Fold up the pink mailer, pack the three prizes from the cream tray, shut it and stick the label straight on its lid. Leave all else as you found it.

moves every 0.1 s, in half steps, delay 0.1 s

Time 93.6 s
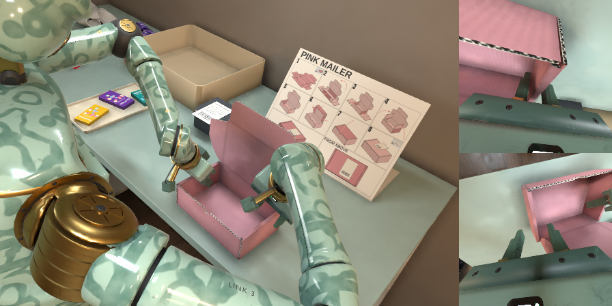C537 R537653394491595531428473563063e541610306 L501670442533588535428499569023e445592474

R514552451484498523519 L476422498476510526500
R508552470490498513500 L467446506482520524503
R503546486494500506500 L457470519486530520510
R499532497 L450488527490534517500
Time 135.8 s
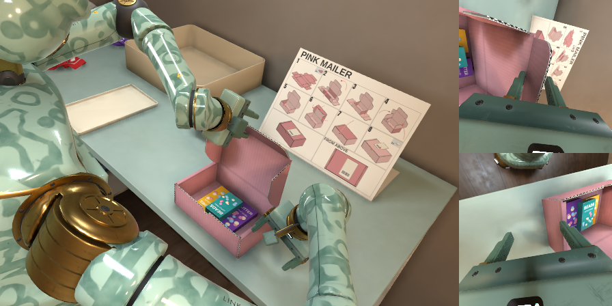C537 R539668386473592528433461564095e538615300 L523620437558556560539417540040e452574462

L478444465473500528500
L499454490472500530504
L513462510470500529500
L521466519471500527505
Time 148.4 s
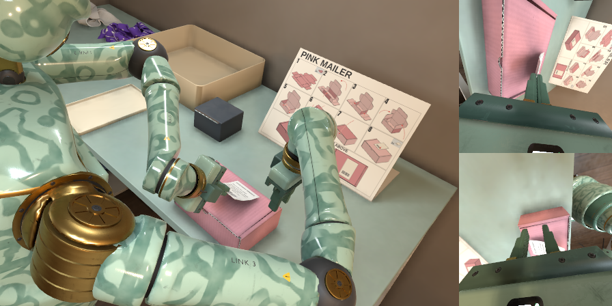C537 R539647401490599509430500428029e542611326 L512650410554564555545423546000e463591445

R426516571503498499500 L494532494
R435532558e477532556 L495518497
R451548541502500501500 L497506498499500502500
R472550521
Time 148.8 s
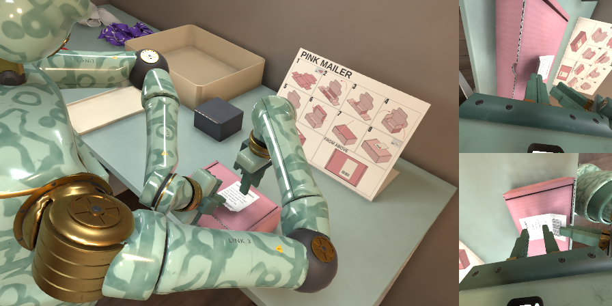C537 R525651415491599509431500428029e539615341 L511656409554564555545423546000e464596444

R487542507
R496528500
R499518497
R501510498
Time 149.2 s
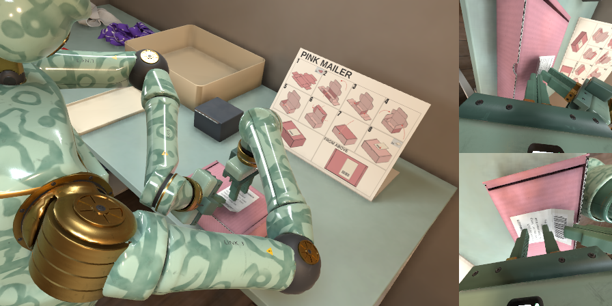C537 R521661418490599510431500428029e536621343 L511657409553565555545424546000e464596444

R498510499
hold
L498496499501500498514
hold
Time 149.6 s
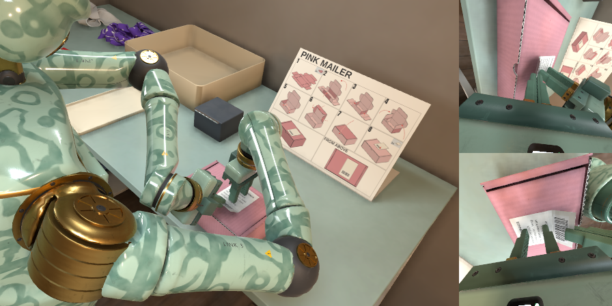C537 R521662418490599510431501428029e536622342 L511657409553565555546424546000e464596444

hold
hold
hold
L492492493
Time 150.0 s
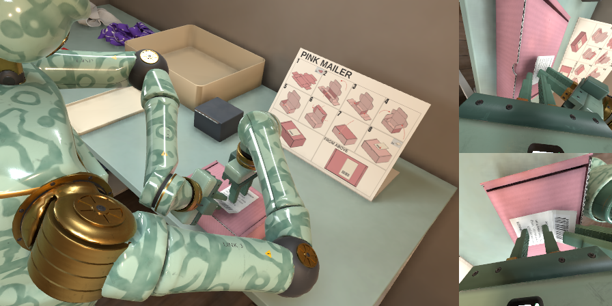C537 R521662418491599510431501428028e536622342 L511656409553564555545423546014e464596444

L487484486
L483478481
L480478486499500502500
L467482514492500509500
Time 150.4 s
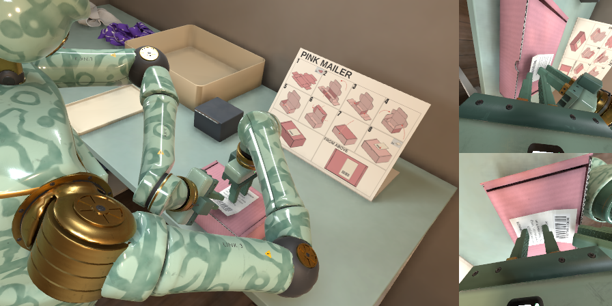C537 R521662418491599510431501428028e536622342 L509654407554564555545423546014e465593442

R499504497 L453486547485500514500e469490575
R493484492 L445488570480500519500e450498605
R484464484 L441486577478500522500e434502617
R473468471 L440482578478498522500e423502613
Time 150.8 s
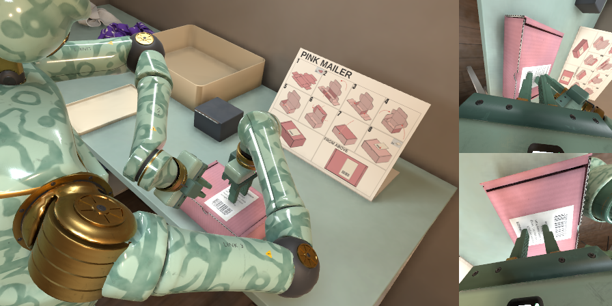C537 R520661417490599510431501428029e536622342 L500650414548573548551432552014e459590455

R467494465 L442482582482498520500e414504603
R475514472 L447482585485500514500
R487522486 L451480587488500514500
R494520494 L453478588489498512500
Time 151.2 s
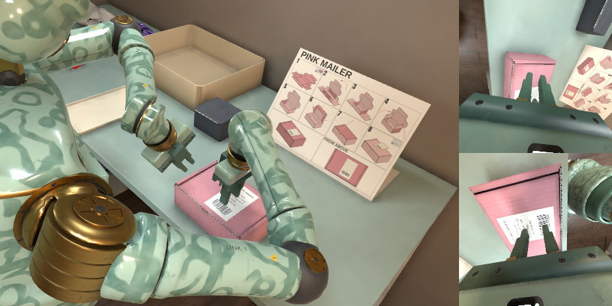C537 R515658411491599510430501428029e538620338 L488647430538585537560447560014e442591477

R498514499 L455478587490498513500
R498512499 L460480579491500511500e403508546
R498510499 L468484560493500508500
R500506500 L482490536
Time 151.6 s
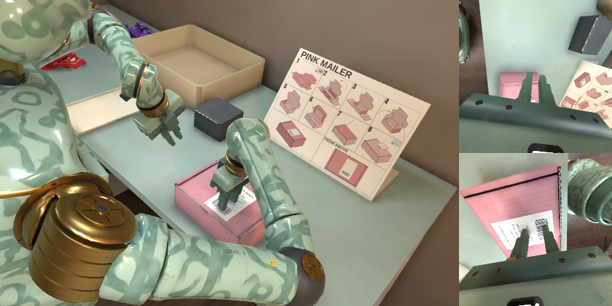C537 R514662411490599510431500428028e537622337 L479642448530590530564457564014e420591490

L493498512
hold
hold
hold
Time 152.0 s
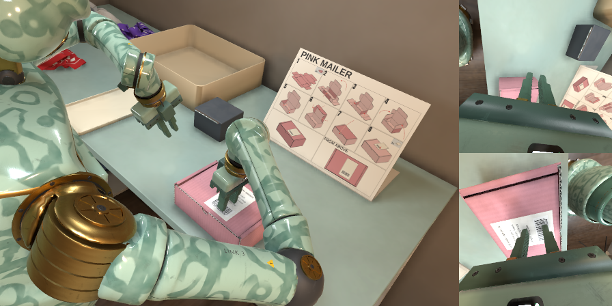C537 R514662411490599510430501428028e537622337 L477641452529591529564459565014e415592492

R502470497
R507434492e518458501
R526420471 L500498500
R545434445500500500505
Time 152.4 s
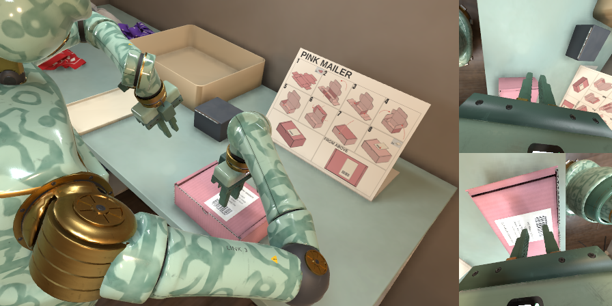C537 R515656411491599510430501428029e539618337 L477641452529591529564459565014e415592492

R564452428
R570466420499500502506
R573470419e504480412
R570472420500500500511e498482418
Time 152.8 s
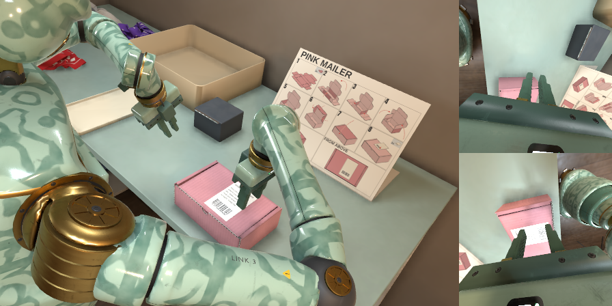C537 R527645397490599510430501428040e543610323 L477641452529591529564459565014e415592492

R564476428e496482429
R552482440e495484444
R531488465
R511494485
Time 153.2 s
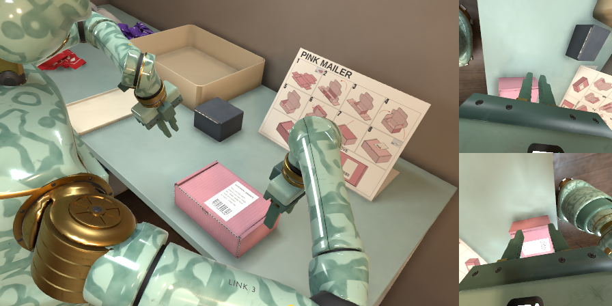C537 R540640383490599511430501428051e542607308 L477641452529591529564459565014e415592492

hold
hold
hold
hold
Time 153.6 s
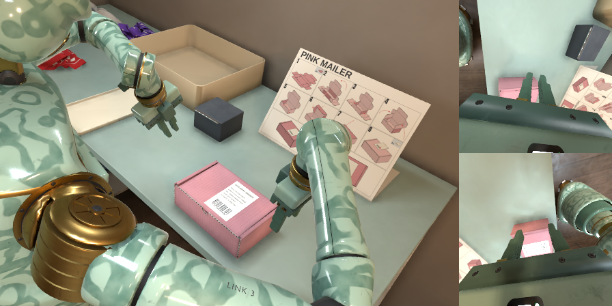C537 R541640381490599510430500428051e542606306 L477641452529591529564459565014e415592492

hold
hold
hold
hold
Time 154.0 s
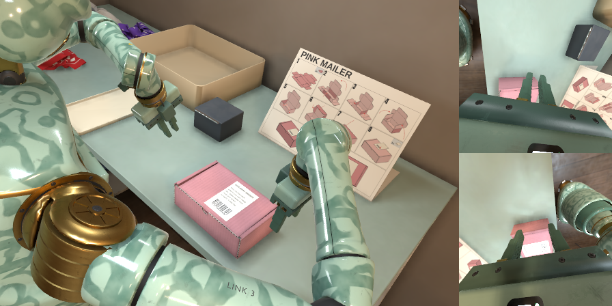C537 R541640381490599510430500428051e542606306 L477641452529591529564459565014e415592492

hold
hold
hold
hold
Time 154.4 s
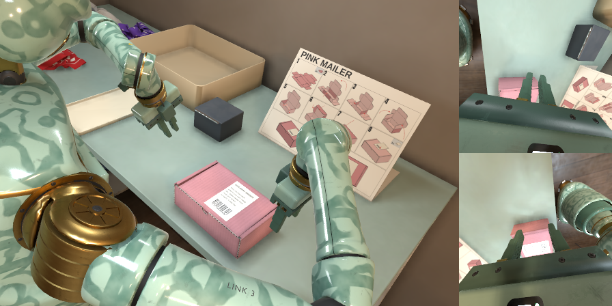C537 R541640381490599510430500428051e542606306 L477641452529591529564459565014e415592492

done
